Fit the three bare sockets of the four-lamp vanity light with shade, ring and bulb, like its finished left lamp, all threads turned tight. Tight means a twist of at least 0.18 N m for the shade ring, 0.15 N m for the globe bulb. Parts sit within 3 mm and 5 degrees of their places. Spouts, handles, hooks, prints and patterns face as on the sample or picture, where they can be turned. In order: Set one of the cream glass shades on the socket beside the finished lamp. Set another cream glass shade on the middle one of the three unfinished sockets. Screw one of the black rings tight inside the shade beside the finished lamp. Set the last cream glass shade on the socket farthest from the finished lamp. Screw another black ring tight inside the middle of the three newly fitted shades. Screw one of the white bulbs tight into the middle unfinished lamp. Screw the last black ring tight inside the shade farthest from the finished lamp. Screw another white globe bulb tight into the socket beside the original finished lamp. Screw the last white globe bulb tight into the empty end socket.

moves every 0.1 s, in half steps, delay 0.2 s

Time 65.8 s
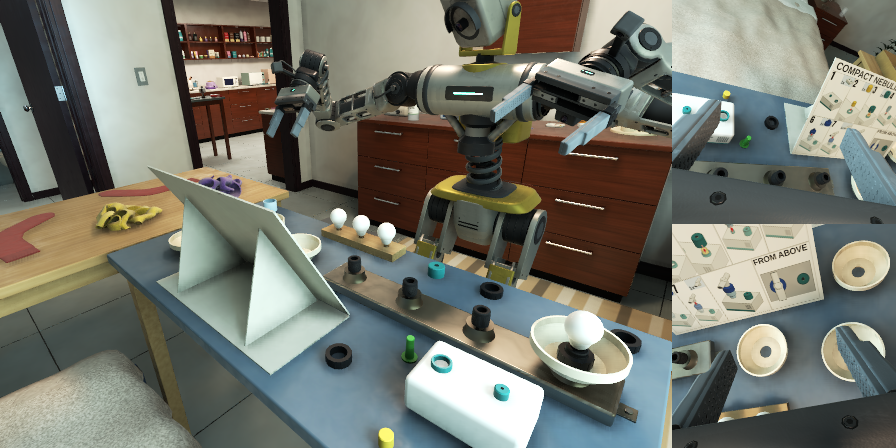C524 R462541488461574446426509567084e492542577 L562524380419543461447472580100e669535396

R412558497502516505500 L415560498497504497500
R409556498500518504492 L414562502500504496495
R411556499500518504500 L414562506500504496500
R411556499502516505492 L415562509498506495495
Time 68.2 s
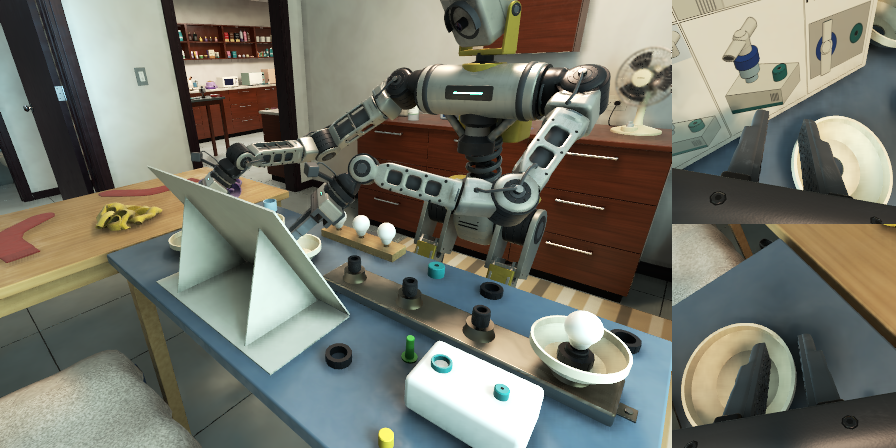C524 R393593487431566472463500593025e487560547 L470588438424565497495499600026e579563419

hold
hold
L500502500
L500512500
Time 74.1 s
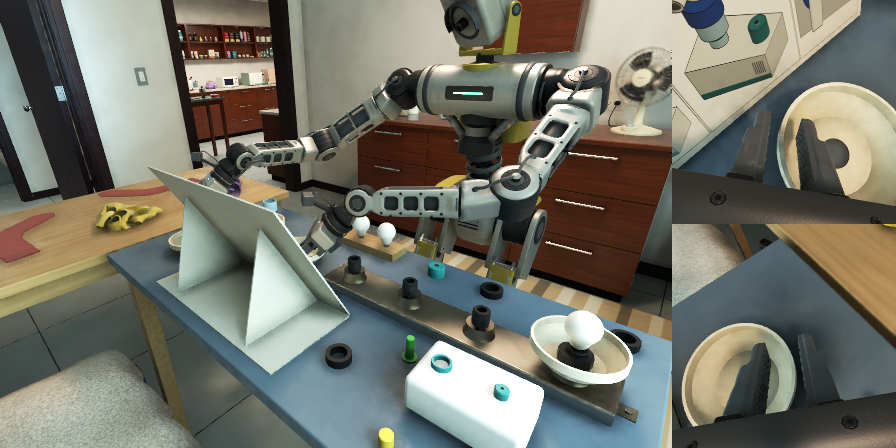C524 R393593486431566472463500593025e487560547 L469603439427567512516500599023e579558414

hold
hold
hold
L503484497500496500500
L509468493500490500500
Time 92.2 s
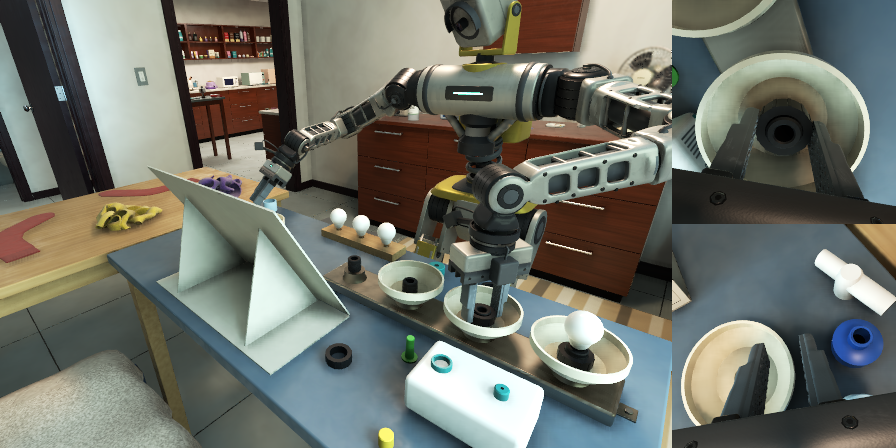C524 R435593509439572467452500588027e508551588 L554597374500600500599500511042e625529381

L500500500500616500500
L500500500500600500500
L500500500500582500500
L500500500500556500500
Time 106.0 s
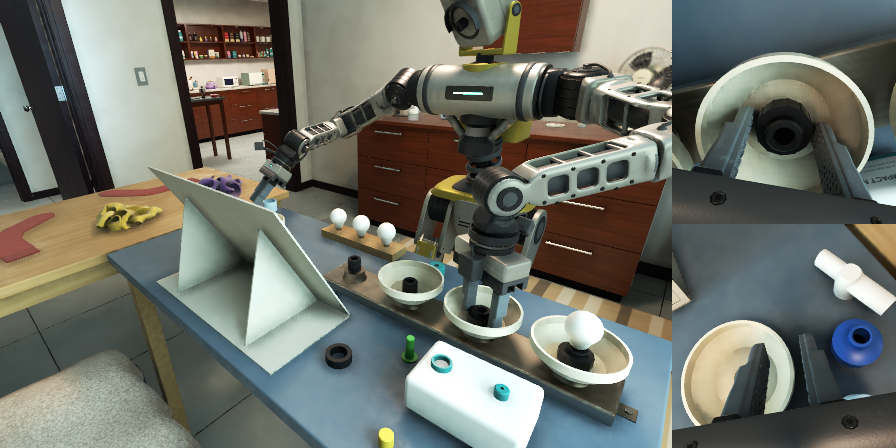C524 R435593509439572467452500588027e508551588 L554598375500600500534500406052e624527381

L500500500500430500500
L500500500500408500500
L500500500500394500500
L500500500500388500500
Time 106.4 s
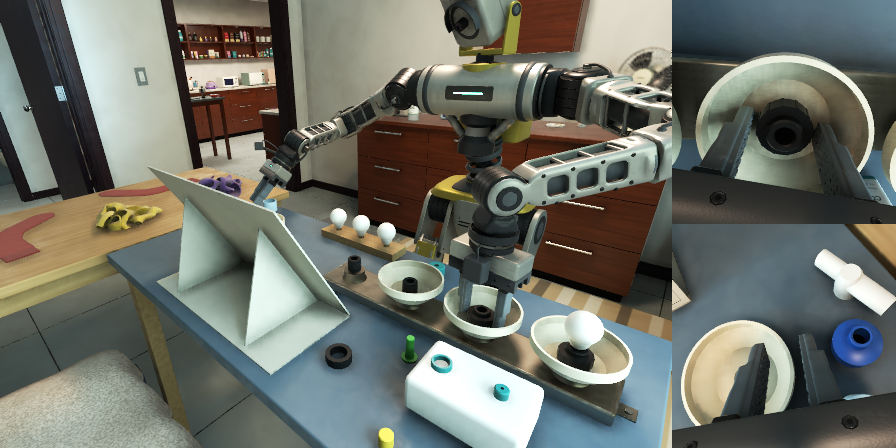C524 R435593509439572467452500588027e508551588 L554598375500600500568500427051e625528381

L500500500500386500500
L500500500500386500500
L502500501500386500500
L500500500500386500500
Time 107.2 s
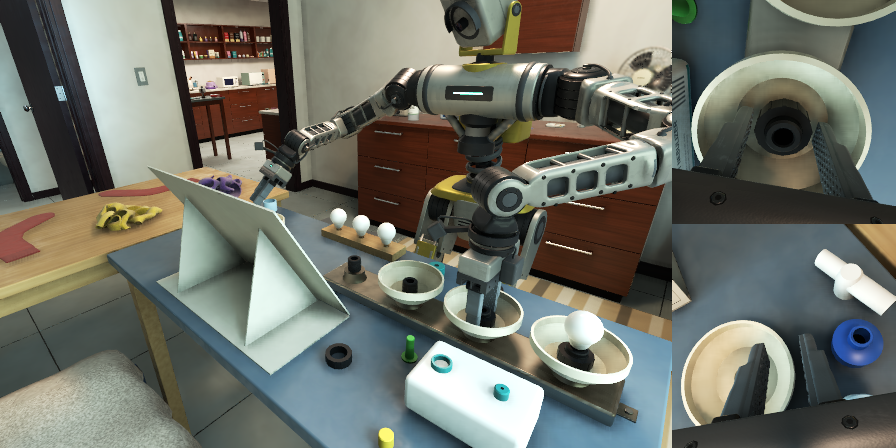C524 R435593509439572467452500588027e508551588 L554598375500600500563500578051e625529382

L500500500500386500500
L500500500500386500500
L500500500498386499500
L500502500498386499500
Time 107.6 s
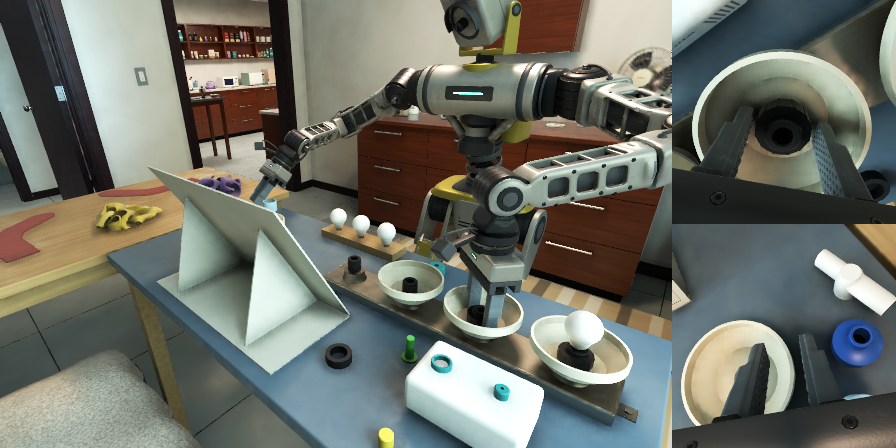C524 R435593509439572467452500588027e508551588 L554598375500600501482499598051e625530382

L500500500500388500500
L500500500500402500500
L500500500500422500487
L500500500500446500500
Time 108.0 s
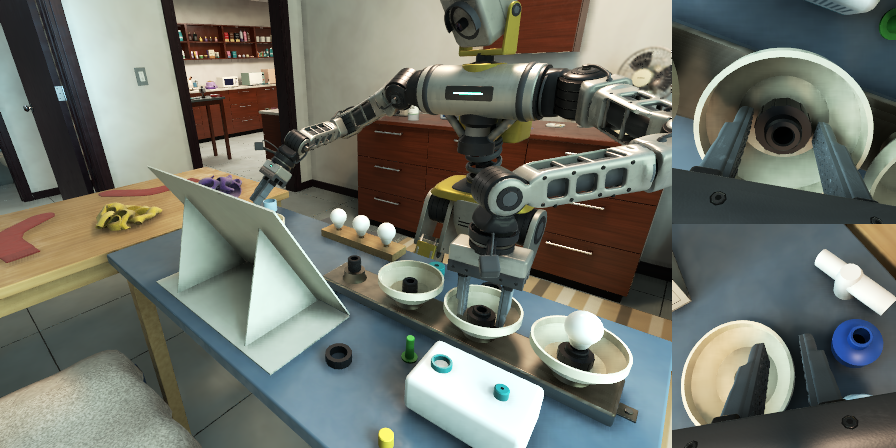C524 R435593509439572467452500588027e508551588 L554598375500600500420500560051e625532382

L500500500500468500500
L500500500500484500500
L500500500500496500496
hold
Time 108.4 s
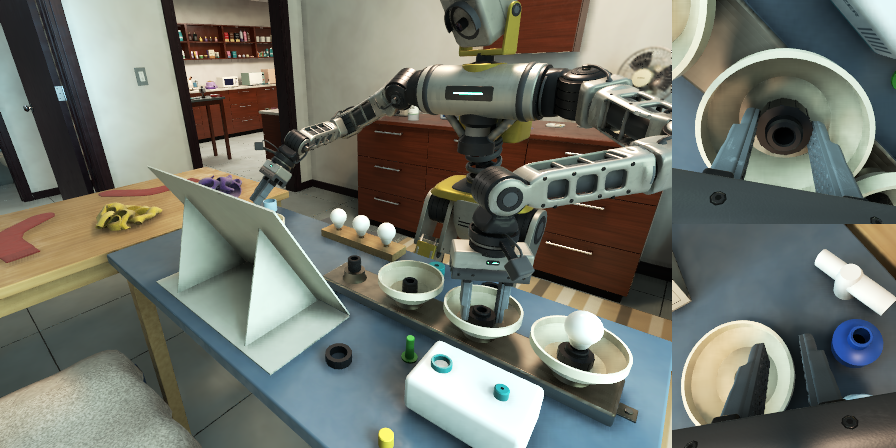C524 R435593509439572467452500588027e508551588 L554598375500600500402500519041e625533382

hold
L500500500500532500500e501488498
L500500500500568500500
L500500500500588500500
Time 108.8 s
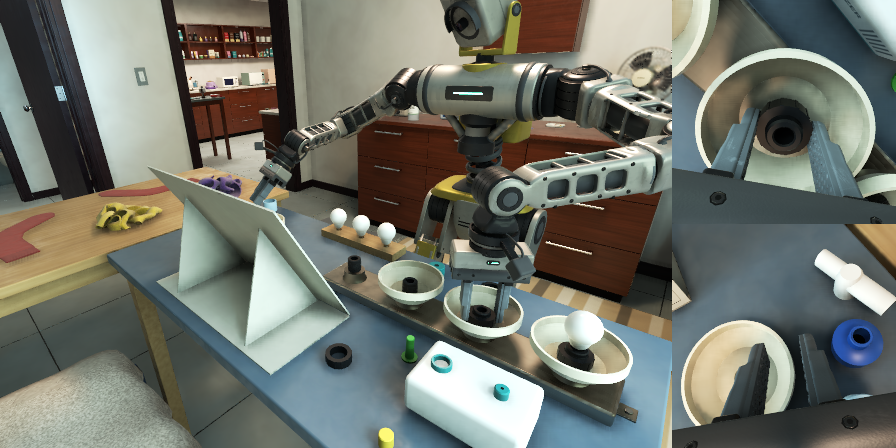C524 R435593509439572467452500588027e508551588 L554598375500600500402500521041e625533382

L500500500500598500500
L500500500500602500500
L500500500500604500500
L500500500500604500500
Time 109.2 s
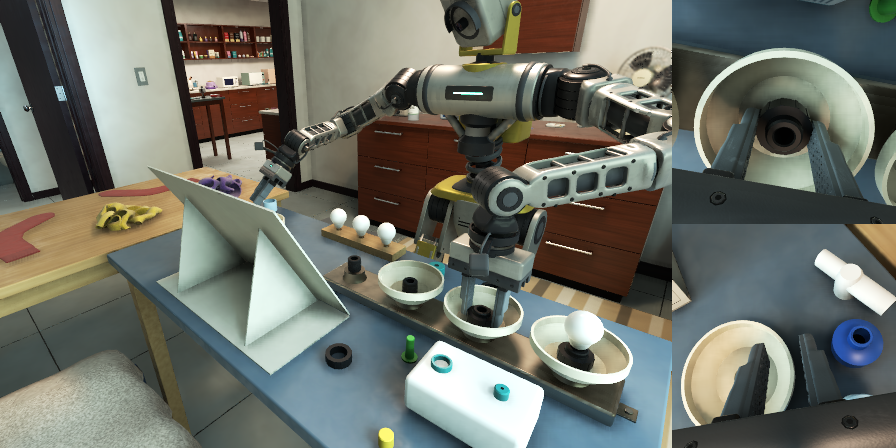C524 R435593509439572467452500588027e508551588 L554598375500600500437500578041e625531382

L500500500500604500500
L500500500500604500500
L500500500500604500500
L499500502500604500500
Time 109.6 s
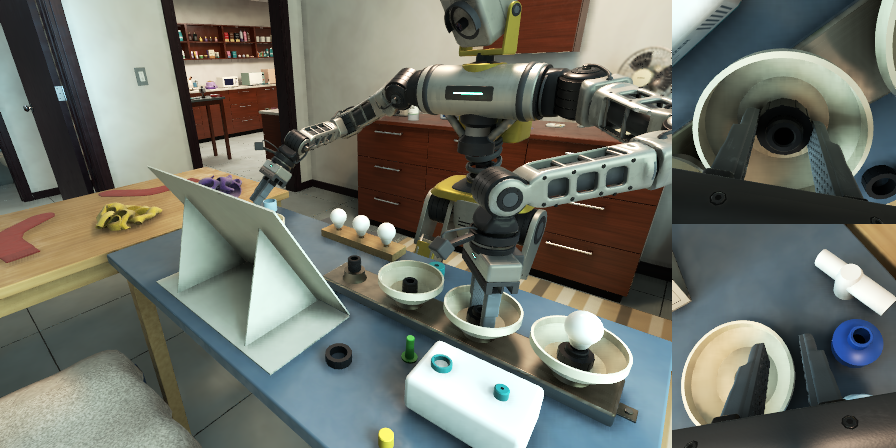C524 R435593509439572467452500588027e508551588 L554598374500600500511500599041e625531382

L499500502500604500500
L499500502500604500500
L499500502500604500500e496490499
L499500502500604500500
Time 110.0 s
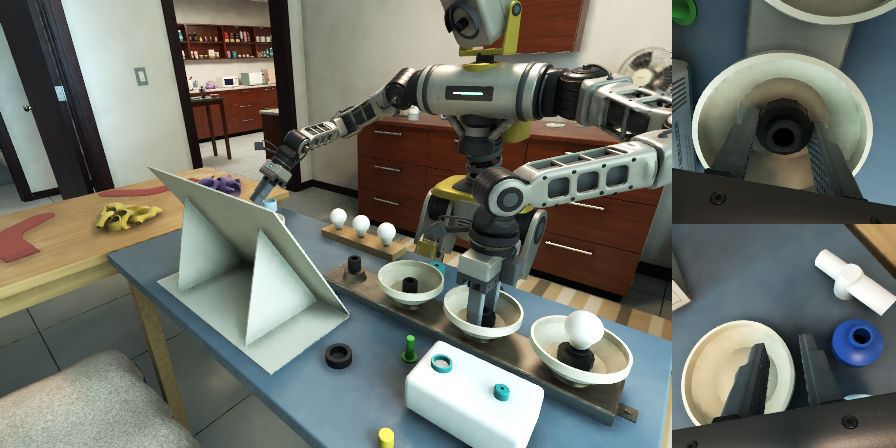C524 R435593509439572467452500588027e508551588 L554598374500600500578500562041e625530382

R500502500500500500497 L499500502500602500500
R500510500500500500497 L500500500500594500500
R498522499 L500500500500582500500
R498532499 L500500500500566500500
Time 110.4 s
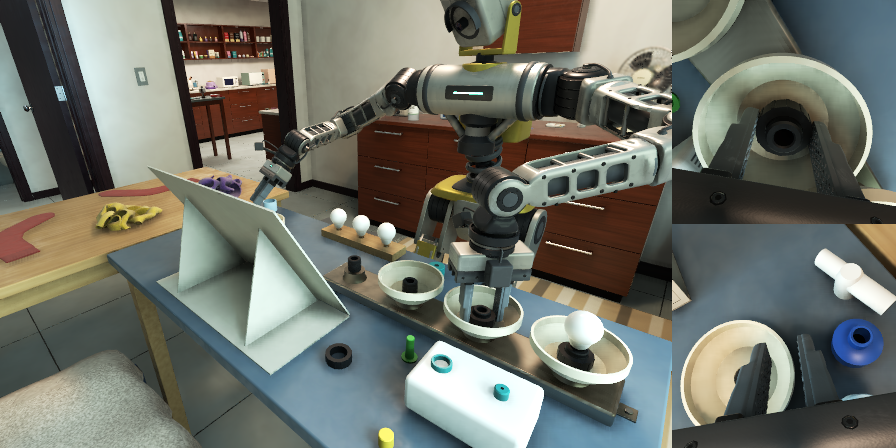C524 R435593509439572467452500588024e508551588 L554598375500600500600500492042e625529381

R498538499 L500500500500554500500
R500532500 L500500500500542500493
R498522499 L500500500500530500504
R500512500 L500500500500516500500
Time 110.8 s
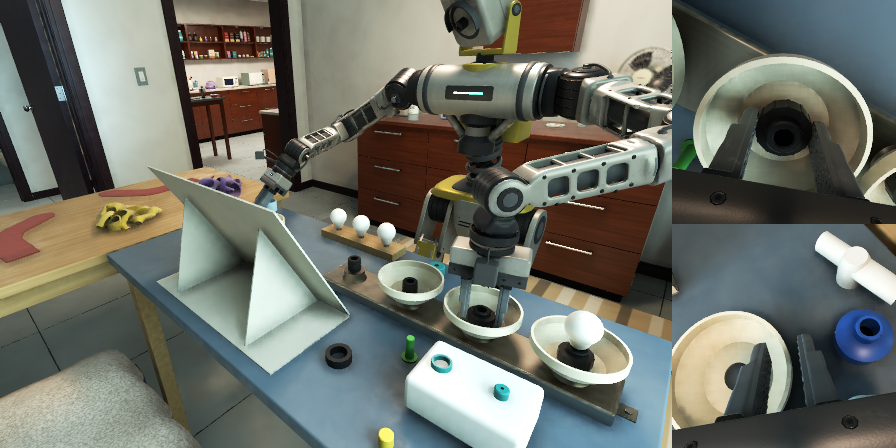C524 R434600509439572467452500588024e509553586 L554598375500600500586500449042e625529381

L500500500500506500500
hold
hold
hold
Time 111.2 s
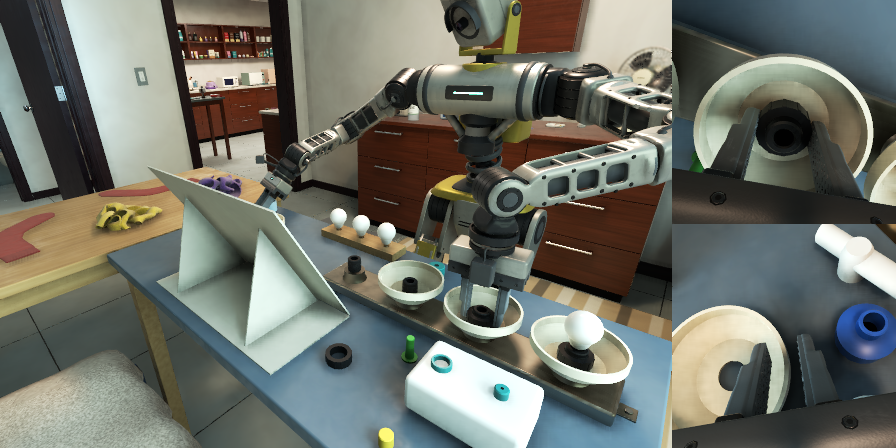C524 R434602509439572467452500588024e510555586 L554598375500600500580500440041e625529381

hold
L500500500500542500500
L500500500500580500500
L500500500500582500500
L500500500500566500500
L498500499500538500500
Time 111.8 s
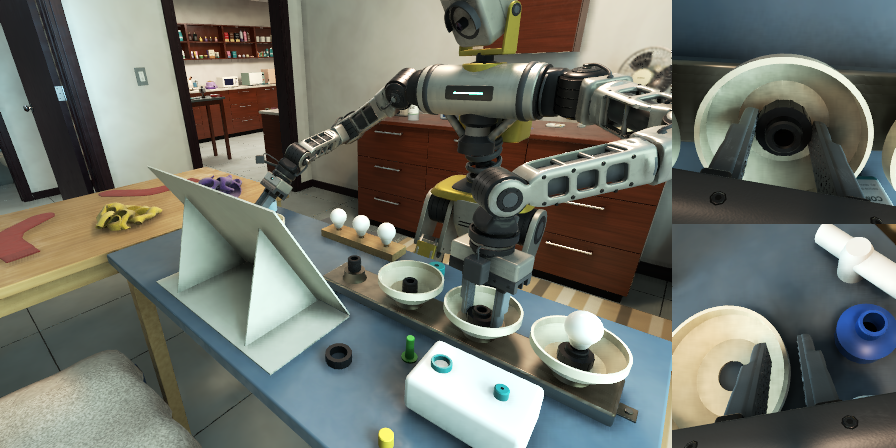C524 R434602509439572467452500588024e510555586 L554598375500600500554500416043e625528381

L498500499500514500500
hold
hold
R500500500500500500476 L500500500500502500510
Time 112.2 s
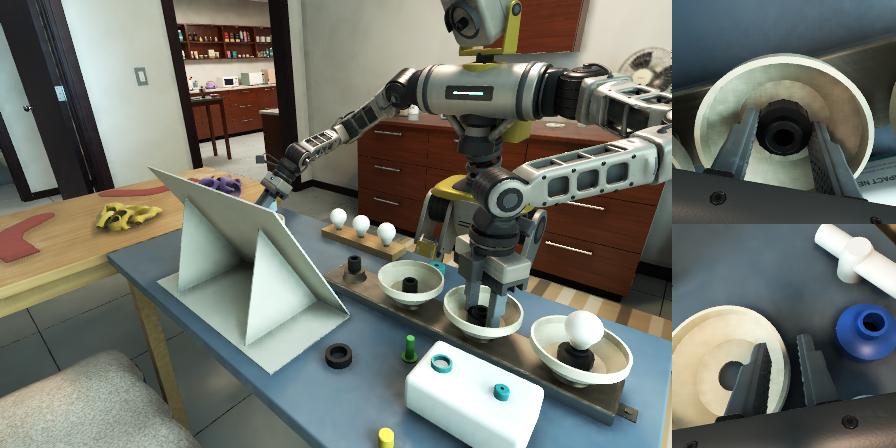C524 R434602509439572467452500588024e510555586 L554598375500600500534500406041e625528381

hold
hold
L500500500
hold
hold
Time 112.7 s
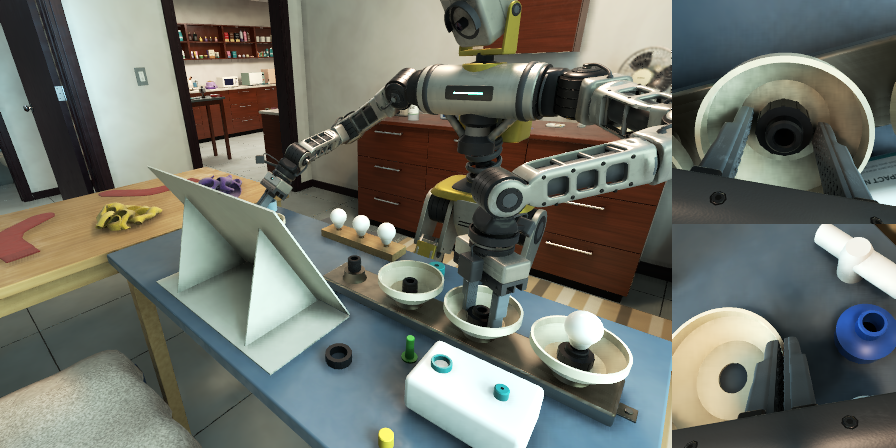C524 R434602509439572467452499588003e510555586 L554598375500600500533500406051e625528381

R501486496500498500500 L500486500
R506472489500496500500 L500472500
R521460467500490500500 L500460500500496500500
R536454443498484499500e474478495 L503456503500488500500
R548458424498480499500 L507460511500464500500e511476498
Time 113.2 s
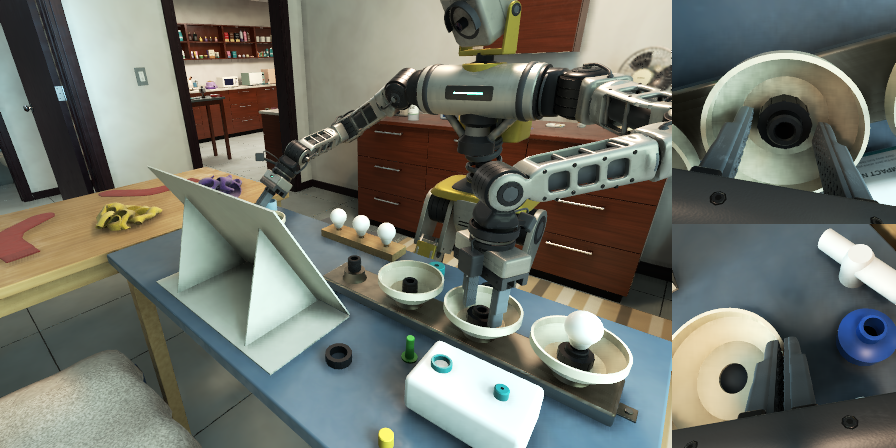C524 R434601509439572467451499587003e509554586 L554596375500600500533500405051e625527381

R556468414498478499500 L511470521500438500503
R557472410498480499500 L517480534500424500500
R558476408500480500500 L522488543500418500503
R560478409500480500500 L525494548500414500500
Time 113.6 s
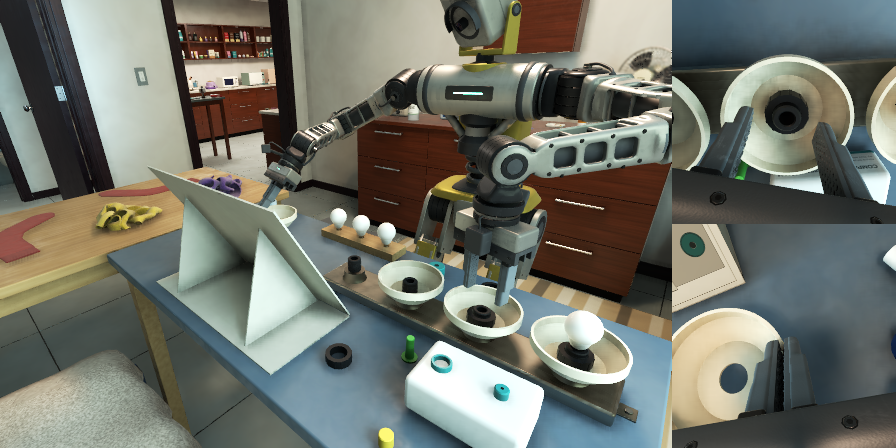C524 R443592495444572459441499580003e503551583 L555587376500600500551500414051e627523381

R560478409498480499500 L526500550500414500500
R560478409498480499500 L528504551502414501500
R560478409498480499500 L528508551502414501504
R560478409498482499500 L528514551501414498500e515500501
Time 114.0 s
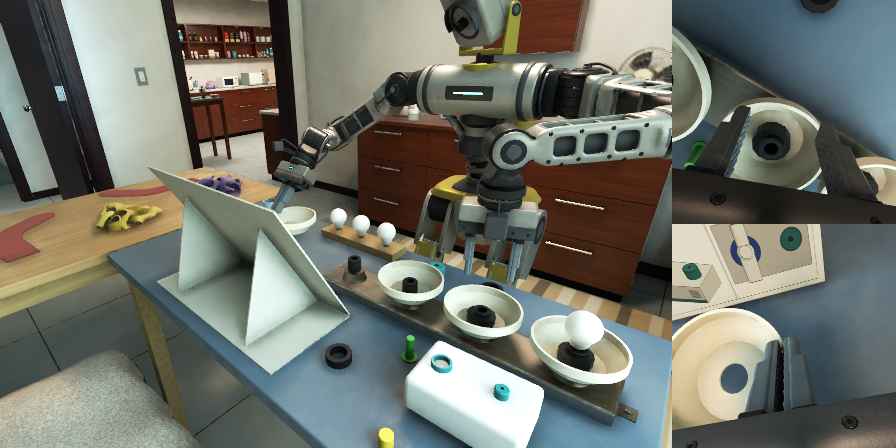C524 R458586473452572451428499569003e497559570 L561585387500600499594500467055e632523381

R557478410498482499500 L527518548501414498500e515504501
R557480410498480499500 L526522546500414500500e514514503
R559480411499480497500 L526526544500414500503e514518503
R561482412501480498500 L526530540500414500500e514518503
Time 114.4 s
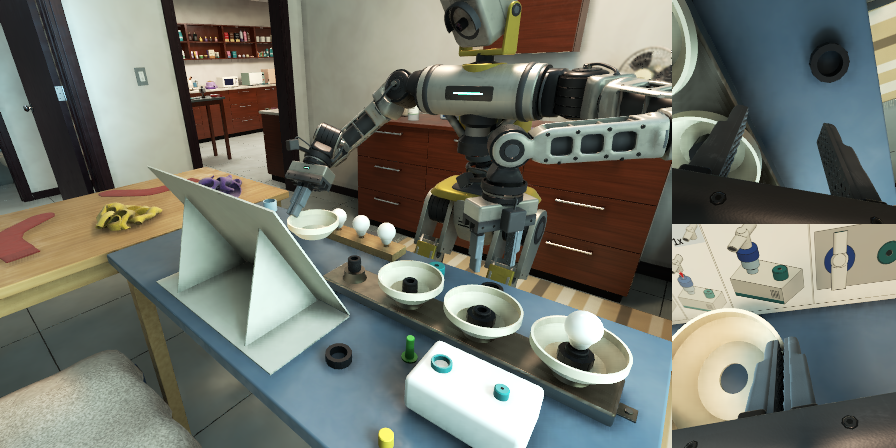C524 R471582453459572444419499558003e494568551 L567588398500600500595500531059e636524381

R560488414500480500500 L523534536502416501500e511520504
R553500422498480499500 L518536530500420500500e507518503
R544512435498482499500 L513538522500426500500
R527522461498486499500 L508534514500450500500
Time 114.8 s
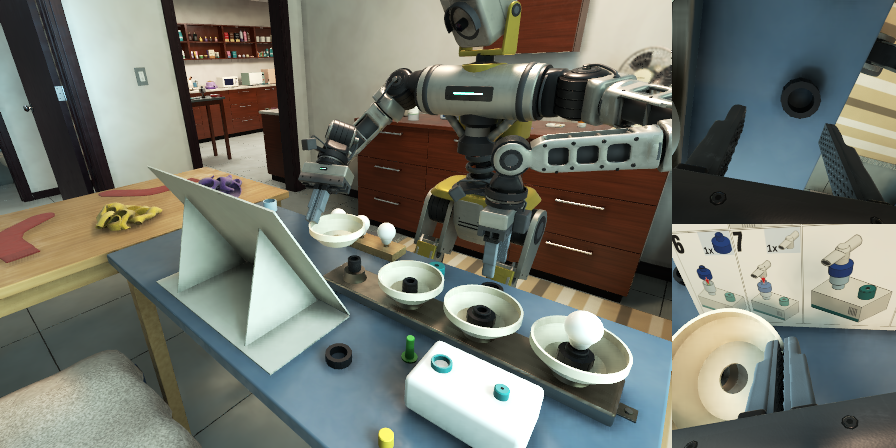C524 R484578433469573439411499545003e494571531 L572594407500600500557500582062e639528382

R512524485 L504526506500474500500
R501516498 L501514503500488500500
L500504500
hold
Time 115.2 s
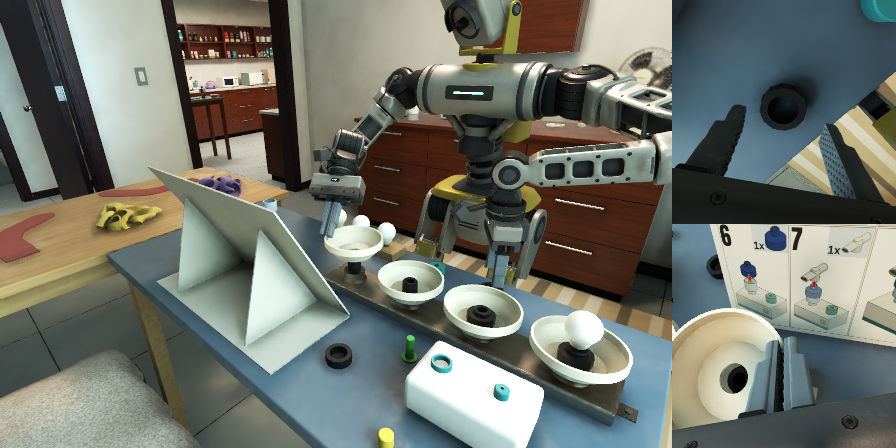C524 R490582424475572436407500536003e496572525 L574601411500600500523500597062e639532383

hold
hold
R502506501
R503512499 L500500500
R503516499 L498508499
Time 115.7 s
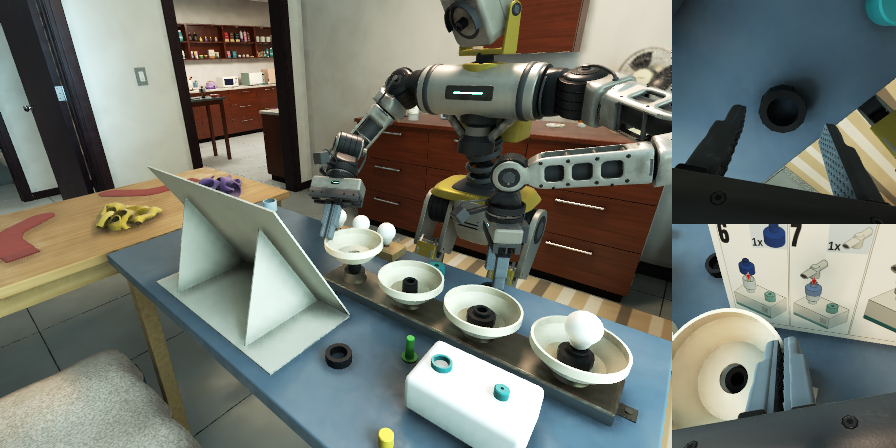C524 R490583424475572435407500536003e497573525 L574602411500600500520500598062e639532383

R502518501 L498518499
R500522500 L498528499
R499524502500498500500 L499532497500500500497
R499522502 L501526498
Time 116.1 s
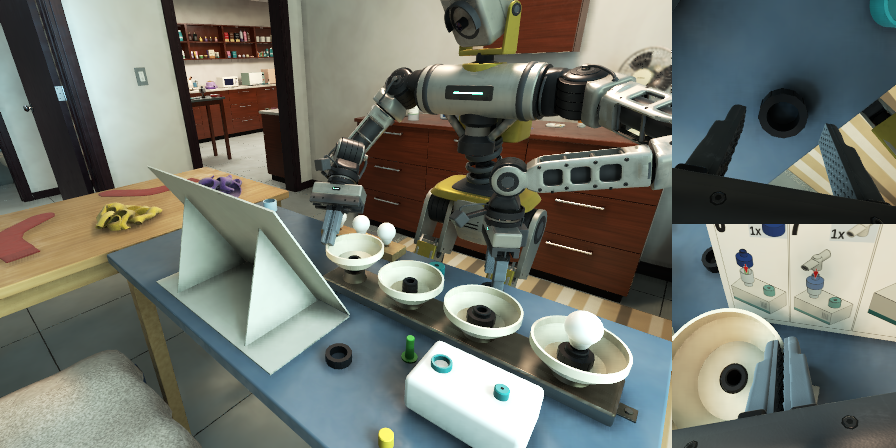C524 R491587424475572435407500536003e498574526 L574605411500600500520500598062e639533383

R500518500 L500518500
L500510500
hold
hold
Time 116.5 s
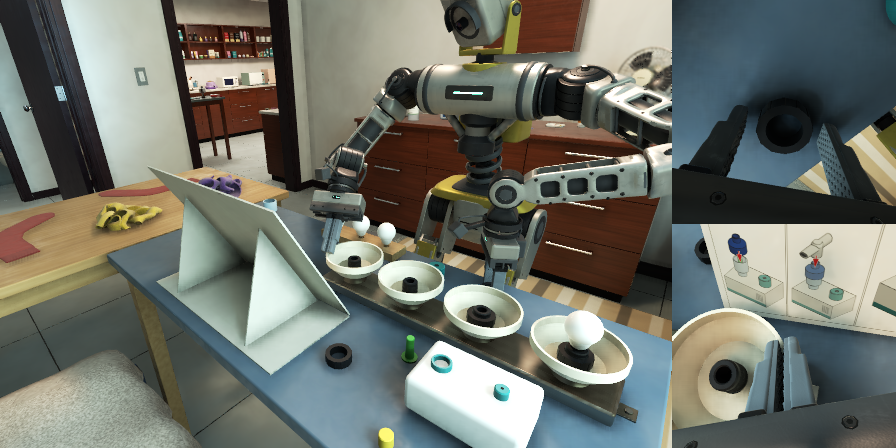C524 R491591424475572435406500535003e499575528 L574610410500600500520500598059e638536384

hold
hold
hold
R500502500500500500521 L500500500500500500478
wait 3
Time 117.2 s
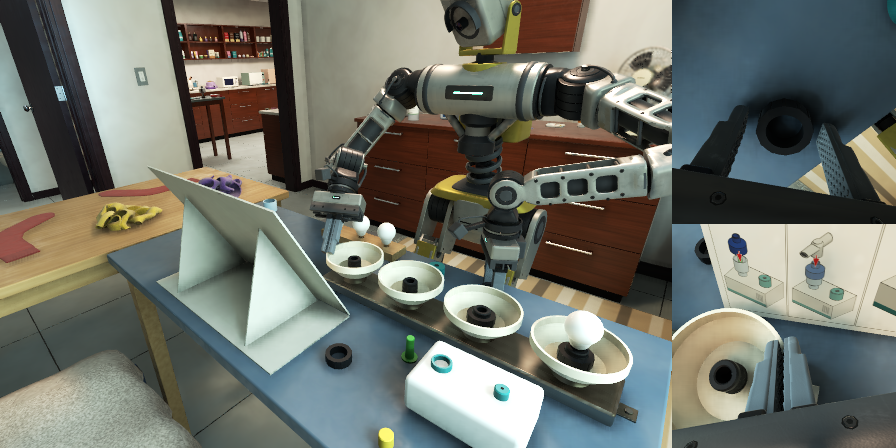C524 R491591424475572435406500535003e499575528 L574610410500600500520500598058e638536384

hold
L500500500500500500496
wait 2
R500486500 L498488499500494500500
R503472503504498501506 L496476499500482500500
R509464521520482510500 L486462497500458500500
R517462541535462520508 L475452493500434500500
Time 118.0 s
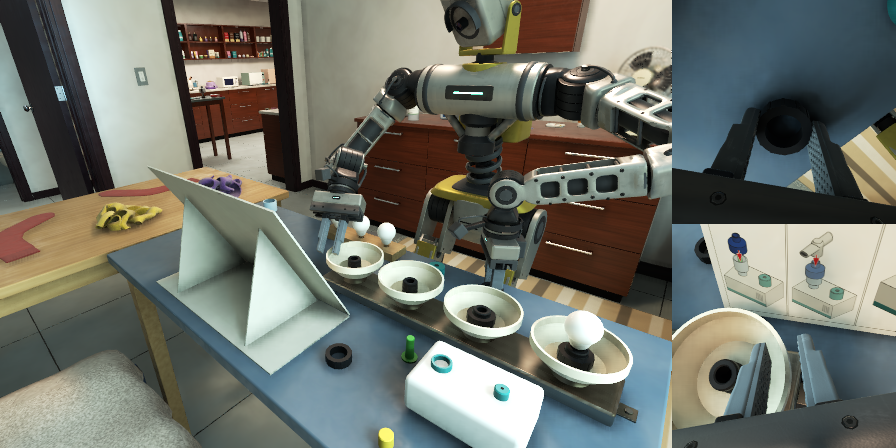C524 R491591424475572435406500535024e499575528 L574609410500600500518500598041e638536384

R529468566547446524500 L463448490500420500500e471484493
R540478588551436523509 L454448487500414500500
R545486602552430520500 L447450487500412500500
R547492607551426517508e463446520 L445454486500412500500
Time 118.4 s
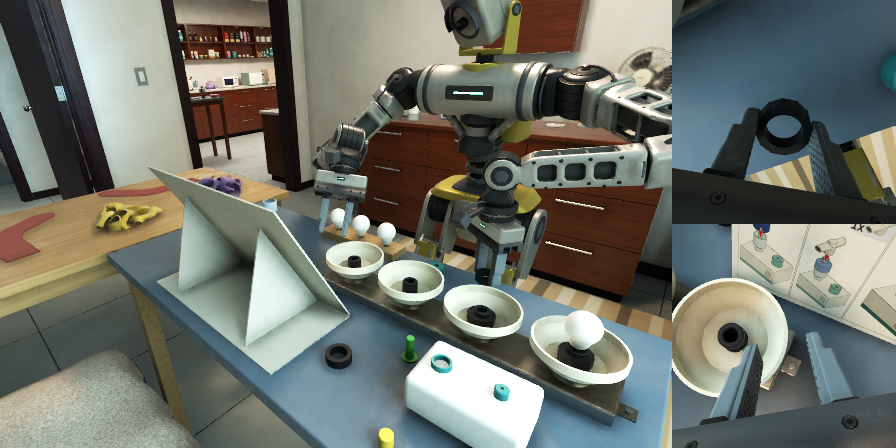C524 R493584430479581445402485515038e490566526 L570601409500600500481500598041e635533383

R548496606550422510500e456426526 L444458483500412500500
R547500603548422503507e456416526 L444462483500412500500
R540512592543426499500e471436521 L442468485500414500500
R534524575538432495500e483458511 L440476484500414500500
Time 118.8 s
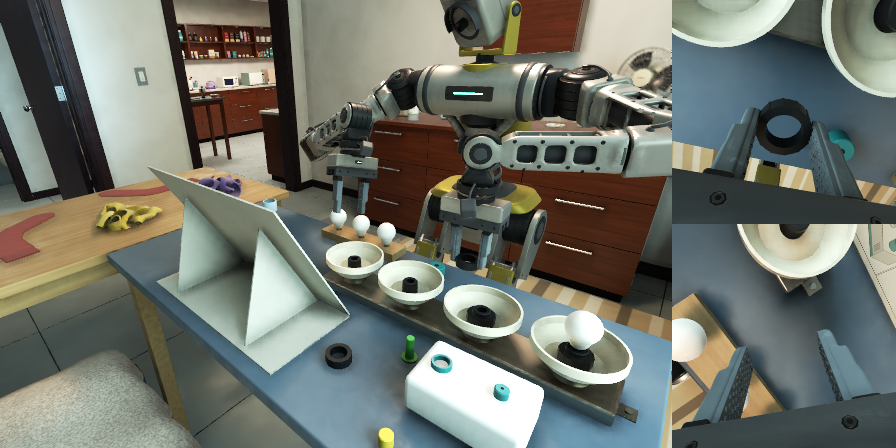C524 R503581452489595470413476456055e481553531 L558590406500600500425500566041e625531382

R521528546526454493500 L440486484500412500500
R509526521513476494500 L441494482498412499500
R504516506506490496500 L442502483498412499500
R500506500503498499503 L445508486499414502500
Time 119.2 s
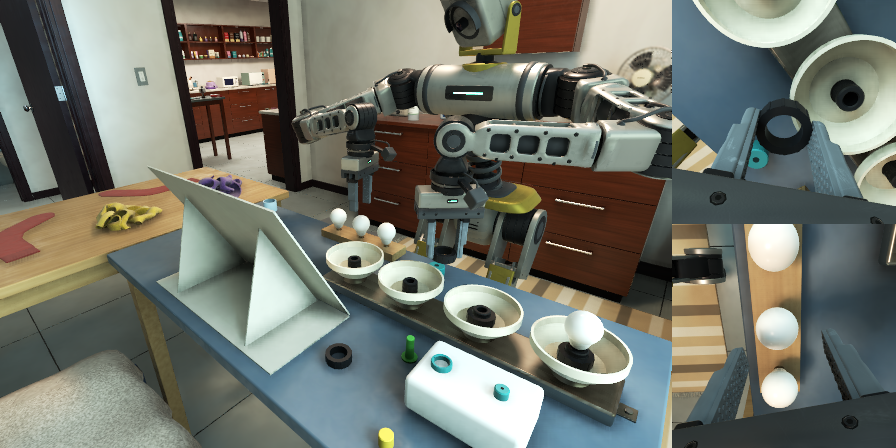C524 R511584471499600498450498413062e477544534 L544583402500600501400500497041e614531383

L456518488499416502500
R500500500 L466524489500424500500
L481526495500448500500
L492524499499472502500
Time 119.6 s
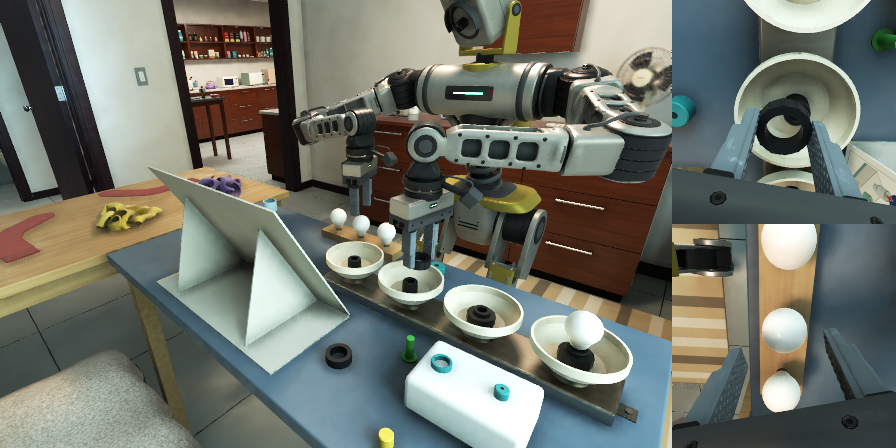C524 R512587472500600501454501411065e477544534 L532585398500600500423500436041e603532386

L498514499
L500506500500498500500
hold
hold
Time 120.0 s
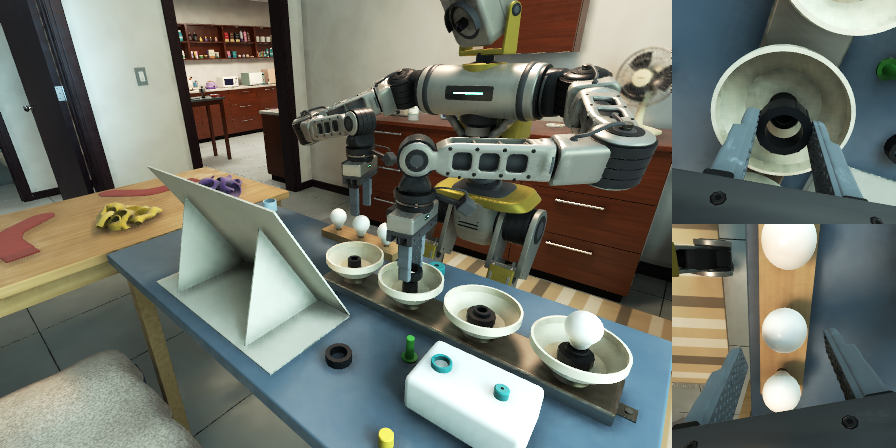C524 R512587472500600501454501411065e477544534 L529590398500600500442500418041e601535387

hold
L503502499
L503508499
L500510500
L500510500
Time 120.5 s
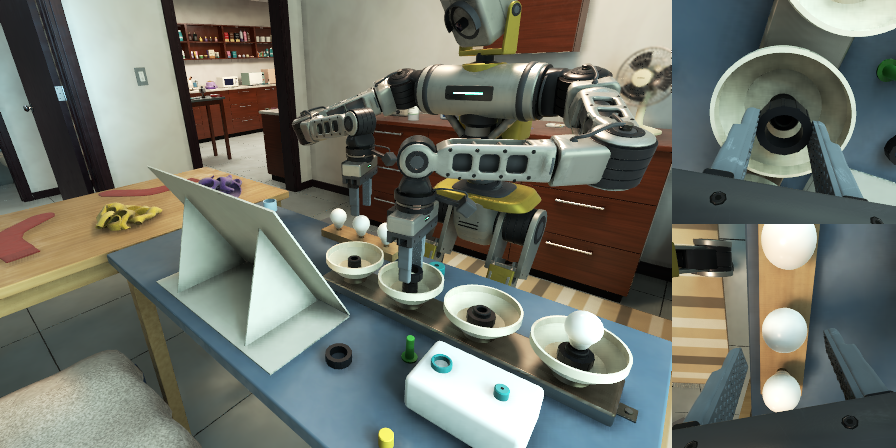C524 R512587472500600501454501411065e477544534 L530590398500600500442500418041e601535387

L500510500
L500510500
L500510500
L500510500
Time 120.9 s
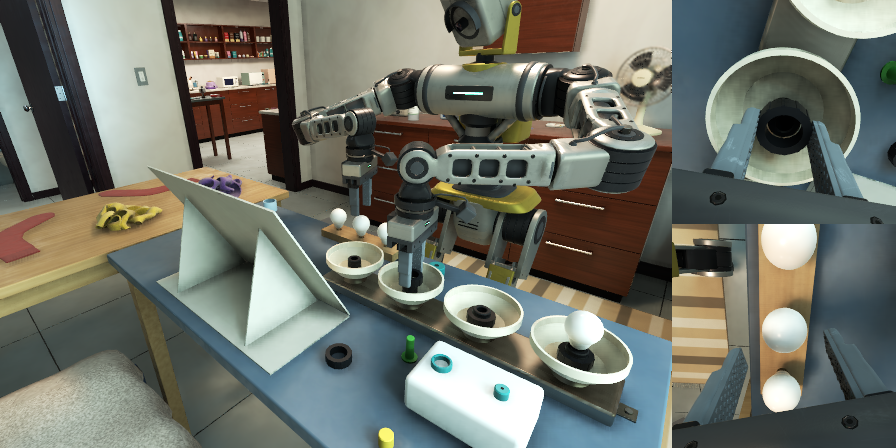C524 R512587472500600501454501411065e477544534 L530593398500600500442500418041e601536388

L500510500
L500510500
L500512500
L500510500
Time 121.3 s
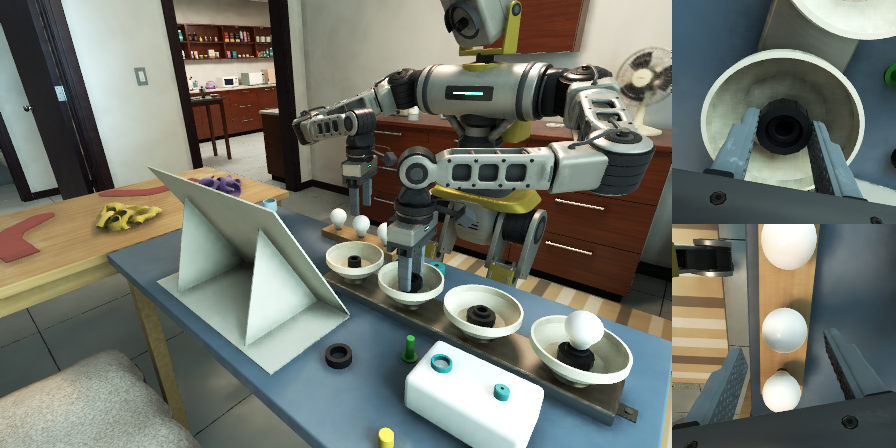C524 R512587472500600501454501411065e477544534 L530595398500600500442500418041e601537388

L500508500
L500508500
hold
L500500500
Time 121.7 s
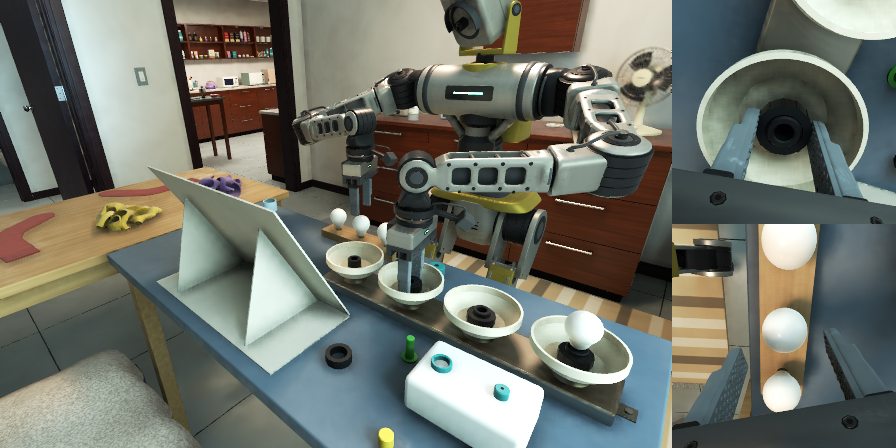C524 R512587472500600501454501411065e477544534 L530596398500600500442500418041e601538388

hold
hold
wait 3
L500502500500536500500
L500502500500574500500
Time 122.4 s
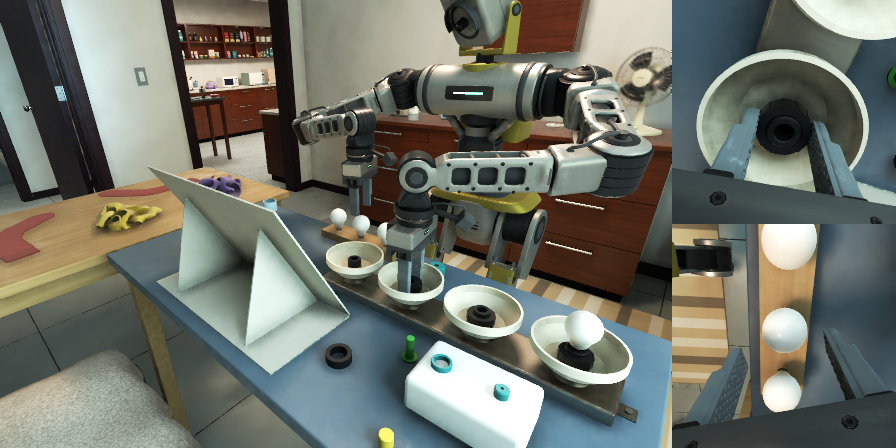C524 R512587472500600501454501411065e477544534 L530596398500600500442500418041e601538388

L502502501500598500500
L502502501500610500500
L502502501500616500500
L502502501500616500500
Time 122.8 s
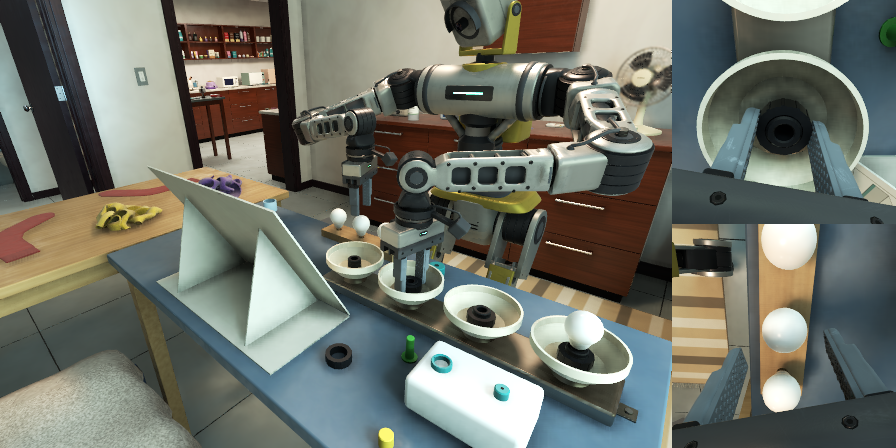C524 R512587472500600501454501411065e477544534 L530596398500600500411500454041e601537388

L502502501500616500500
L502502501500616500500
L502502501500618500500
L502502501500618500500
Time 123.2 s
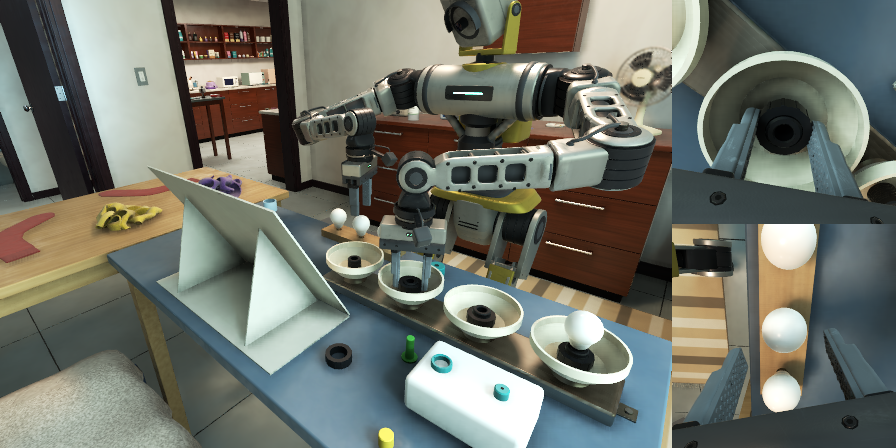C524 R512587472500600501454501411065e477544534 L529597398500600500408500538041e601535387

L502502501500616500500
L502502501500616500500
L502502501500616500500
L502502501500616500500
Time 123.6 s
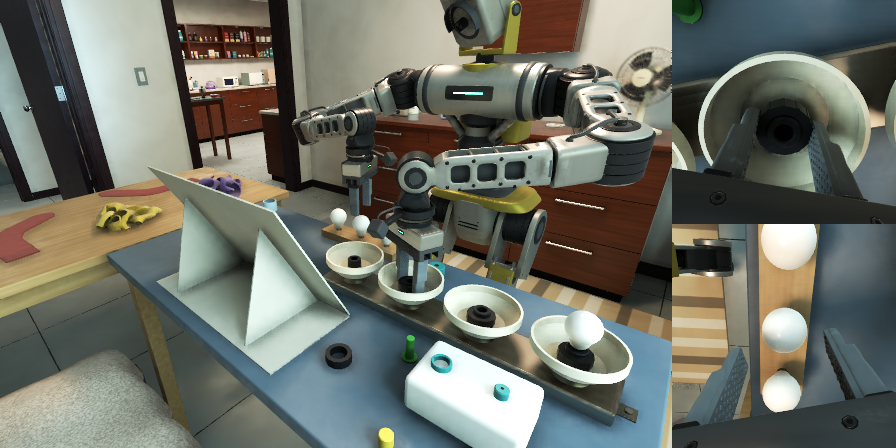C524 R512587472500600501454501411065e477544534 L529597398500600500471500596041e600533387

L503502499500616500500
L503502499500618500500
L503502499500618500500
L503502499500616500500
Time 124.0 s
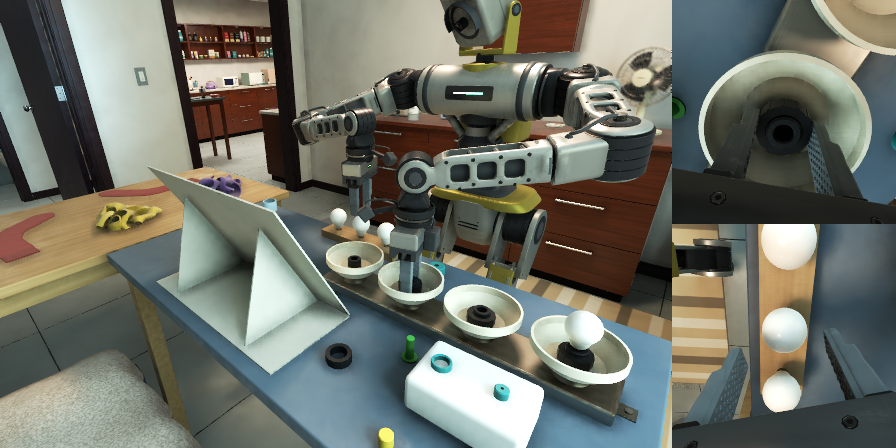C524 R512587472500600501454501411065e477544534 L529597398500600500546500589041e600532387

L503502499501616498500
L503502499501616498500
L503502499500616500500
L503502499501616498500
